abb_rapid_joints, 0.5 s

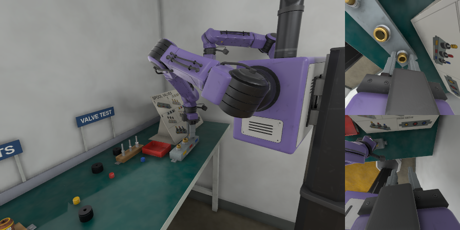R joints 138 43 66 100 -16 -117 67, 460 -181 347, 0 0 -100, 39 -92 0, 31. L joints 115 6 50 95 -45 -63 149, 456 -5 60, 0 0 -100, 87 -50 0, 35. Torso joints 711. Base. Camera -122 651 419, 71 -65 -27, -68 -73 -5
T_ROB_R: MoveAbsJ [138.1,43.1,65.7,100.3,-16.4,-116.5,67.4], vmax, fine, tool0;
T_ROB_R: g_MoveTo 31.1;
T_ROB_L: MoveAbsJ [115.1,5.5,50.1,94.8,-45.4,-63.5,148.7], vmax, fine, tool0;
T_ROB_L: g_MoveTo 35.2;
Set_torso [711.4];
Set_base [0.0,0.0,0.0];

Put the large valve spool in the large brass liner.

T_ROB_R: MoveAbsJ [138.1,43.0,65.7,100.2,-16.3,-116.6,67.4], vmax, fine, tool0;
T_ROB_L: MoveAbsJ [123.8,10.8,54.8,96.7,-35.5,-73.9,147.8], vmax, fine, tool0;
T_ROB_L: g_MoveTo 29.3;
